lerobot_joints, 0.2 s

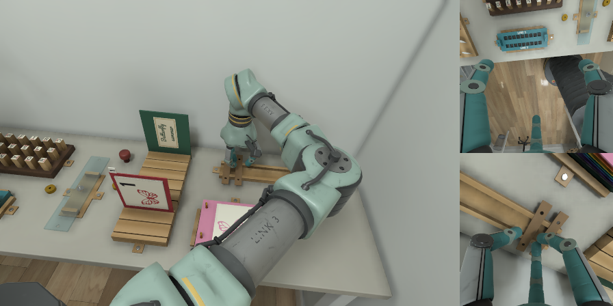R joints 77 69 -77 81 -130 109 90, 477 -525 49, 0 0 -100, 40 92 0, 20, tips 0 -35 146, 9 5 146, -8 5 146. L joints 123 32 -97 89 -107 127 -76, 484 165 328, 0 0 -100, 0 -100 0, 142, tips 0 82 147, 71 -41 147, -71 -41 147. Torso joints 295. Base. Camera 13 -316 595, 65 -26 -71, -32 -94 5
{"right_j1.pos": 76.9, "right_j2.pos": 69.3, "right_j3.pos": -77.0, "right_j4.pos": 80.8, "right_j5.pos": -129.9, "right_j6.pos": 109.1, "right_j7.pos": 89.7, "right_grip.pos": 14, "right_thumb_x.pos": 0.0, "right_thumb_y.pos": -35.3, "right_thumb_z.pos": 146.1, "right_index_x.pos": 8.7, "right_index_y.pos": 4.6, "right_index_z.pos": 146.4, "right_middle_x.pos": -8.1, "right_middle_y.pos": 4.7, "right_middle_z.pos": 146.2, "left_j1.pos": 123.4, "left_j2.pos": 31.5, "left_j3.pos": -96.7, "left_j4.pos": 88.8, "left_j5.pos": -106.6, "left_j6.pos": 126.7, "left_j7.pos": -76.4, "left_grip.pos": 100, "left_thumb_x.pos": 0.0, "left_thumb_y.pos": 82.0, "left_thumb_z.pos": 146.6, "left_index_x.pos": 71.1, "left_index_y.pos": -41.0, "left_index_z.pos": 146.5, "left_middle_x.pos": -71.1, "left_middle_y.pos": -41.0, "left_middle_z.pos": 146.5, "t1.pos": 295.1, "forward.pos": 0.0, "left.pos": 0.0, "turn_left.pos": 0.0}

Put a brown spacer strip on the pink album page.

{"right_j1.pos": 75.1, "right_j2.pos": 69.1, "right_j3.pos": -76.7, "right_j4.pos": 80.7, "right_j5.pos": -129.2, "right_j6.pos": 107.0, "right_j7.pos": 89.9, "right_grip.pos": 14, "right_thumb_x.pos": 0.0, "right_thumb_y.pos": -34.6, "right_thumb_z.pos": 145.5, "right_index_x.pos": 8.8, "right_index_y.pos": 4.6, "right_index_z.pos": 146.4, "right_middle_x.pos": -8.3, "right_middle_y.pos": 4.7, "right_middle_z.pos": 146.3, "left_j1.pos": 123.4, "left_j2.pos": 31.5, "left_j3.pos": -96.7, "left_j4.pos": 88.7, "left_j5.pos": -106.6, "left_j6.pos": 126.7, "left_j7.pos": -76.4, "left_grip.pos": 100, "left_thumb_x.pos": 0.0, "left_thumb_y.pos": 82.0, "left_thumb_z.pos": 146.6, "left_index_x.pos": 71.1, "left_index_y.pos": -41.0, "left_index_z.pos": 146.5, "left_middle_x.pos": -71.1, "left_middle_y.pos": -41.0, "left_middle_z.pos": 146.5, "t1.pos": 295.1, "forward.pos": -0.2, "left.pos": 0.0, "turn_left.pos": 0.0}
